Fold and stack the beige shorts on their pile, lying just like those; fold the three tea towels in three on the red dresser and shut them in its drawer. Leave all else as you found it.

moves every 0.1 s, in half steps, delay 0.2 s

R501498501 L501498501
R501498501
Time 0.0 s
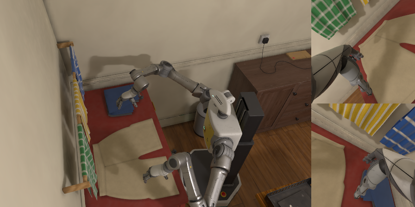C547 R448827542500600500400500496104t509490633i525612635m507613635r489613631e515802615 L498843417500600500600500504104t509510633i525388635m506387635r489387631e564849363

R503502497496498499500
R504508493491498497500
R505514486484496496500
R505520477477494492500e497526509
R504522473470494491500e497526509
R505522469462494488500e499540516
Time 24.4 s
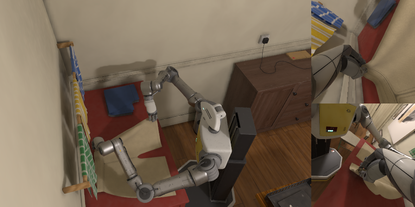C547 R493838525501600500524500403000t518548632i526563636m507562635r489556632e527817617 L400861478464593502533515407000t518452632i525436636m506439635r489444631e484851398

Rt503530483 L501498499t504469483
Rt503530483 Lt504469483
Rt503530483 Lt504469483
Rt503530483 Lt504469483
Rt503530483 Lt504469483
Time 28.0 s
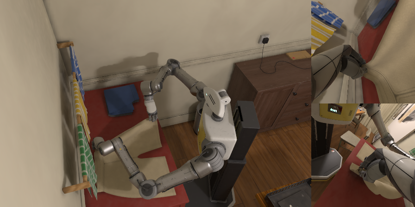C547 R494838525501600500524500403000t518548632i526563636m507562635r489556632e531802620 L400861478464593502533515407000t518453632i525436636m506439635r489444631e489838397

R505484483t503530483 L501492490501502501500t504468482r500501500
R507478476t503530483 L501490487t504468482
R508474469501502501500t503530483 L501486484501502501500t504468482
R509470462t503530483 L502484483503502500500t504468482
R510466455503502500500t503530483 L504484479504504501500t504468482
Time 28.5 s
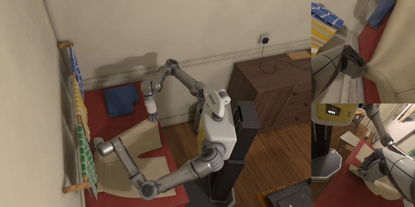C547 R494835522501600501524500403000t518548632i526563636m507562635r489556632e528801619 L400860476464593503532516407000t518452632i525436636m506439636r489445631e489837395

R510466452t503530483 L502484474t504468482
R510470449501500501500t503530483 L502486474503502503500t504468482
R513472449501500501500t503530483 L504486476503504503500t504468482i496526488
R514474447t503530483 L505486477t504468482
R513476446501502501500t503530483 L507486476501504501500t504469482i496526489
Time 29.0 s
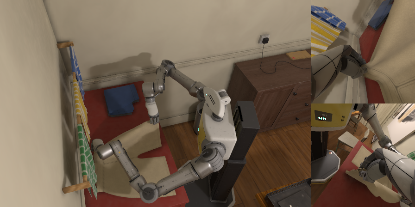C547 R496827510500600503523503403000t518548632i526563636m507562635r489556632e519797611 L400856471462592507529519406000t518452632i525436636m506439636r489445631e490836391

R513480446t503530483 L507488476504504501500t504468482
R513480446t503530483 L507488473504504501500t504468482
R514480445500500500500t503530483 L507490473501504501500t504468482i498527488
R516482443501502501500t503530483 L507490473501504501500t504468482m500511494
R516486443t503530483 L508490474501504501500t504468482
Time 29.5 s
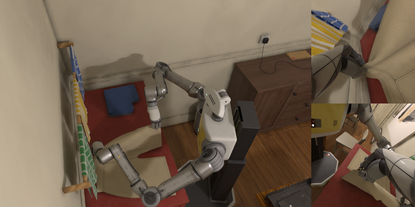C547 R499822496500600504522504403000t518548632i526563636m507562635r489556632e508793600 L401853465462592511525522406000t518452632i522435637m506439635r489445631e493835385

R514490445t503530483 L509492473503504503500t504469482
R514494445501500501500t503530483e471484450 L509494473t504469482
R514496445501502501500t503530483 L508498474503504500500t504469482
R516498443t503530483 L508498474501504501500t504469482
R514502445500502500500t503530483 L507498473503504503500t504469482
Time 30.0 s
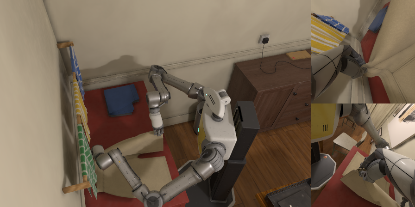C547 R502819481499600506521506402000t518548632i526563636m507562635r489556632e499788586 L403852457460591513522524405000t518452632i523435637m506439635r489445631e496835379

R514504445t503530483 L507498476503504503500t504469482
R514506445501500501500t504530483 L508500474501504501500t504469482
R514506445t504530483 L508500474501504501500t504469482
R514508445500502503500t504530483 L508500474503504500500t504469482
R514510445t504530483 L507502476503504500500t504469482
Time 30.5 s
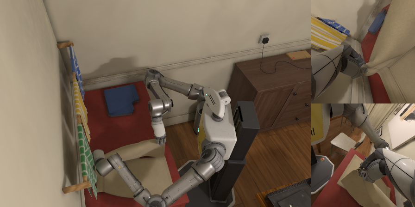C547 R506820465499600508520508402000t518548632i526563636m507562635r489556632e492785570 L405852450459590517518526405000t518452632i523435637m506439635r489445631e499836373

R514510447500502500500t504530483 L507502476501504501500t504469482
R513514449t504530483 L508500477503504503500t504469482
R513516449501500501500t504530483 L508502480503504503500t504469482
R515520450t504530483 L507506479501504501500t504469482
R513524452501502501500t504530483 L507508476501504501500t504469483
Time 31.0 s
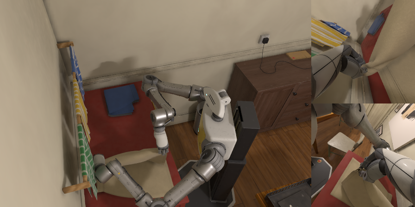C547 R509823450499600510519510402000t518548632i526563636m507562635r489556632e488785555 L406853443459589521514529405000t518452632i523435637m506439635r489445631e502836369

R512530453t504530483 L507510479503504503500t504469483
R512532453t504530483 L508512480503504503500t504469482
R512534456499502501500t504530483 L507512481501504501500t504469482
R512536459501502501500t504530483 L505510480501504501500t504469482
R512538462t504530483 L505512483501504501500t504469483
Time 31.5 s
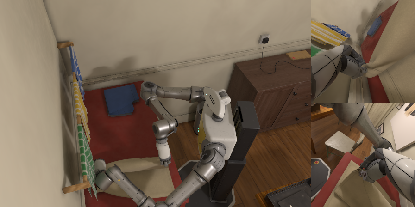C547 R512831436499599512518512402000t518548632i526563636m507562635r489556632e487787540 L408856437458587525510532406000t518452632i523435637m506439635r489445631e506838366

R509540462t504530483 L505514483503504503500t504469483
R509542464500502503500t504530483 L505514486503504503500t504469483
R511544466501502501500t504531483 L505516486503504503500t504469482
R509548470t504531483 L505518486501504501500t504469482
R507550473501500501500t504531483 L504518487503506500500t504469482
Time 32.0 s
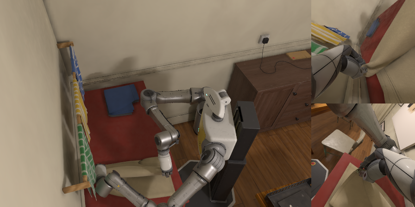C547 R514841425498599514516514402000t518548632i526563636m507562635r489556632e487793528 L409860432457586528505534406000t518452632i523435637m506439635r489445631e509840364

R507552479501502501500t504531483i495476489 L504518493503506503500t504469483
R507552484t504531483 L504520493503504503500t504469483
R505552486t504531483 L504520493501504501500t504469483
R504554487501502501500t504531483 L504520496501504501500t504469483
R504552490t504531483 L503520497503504503500t504469483
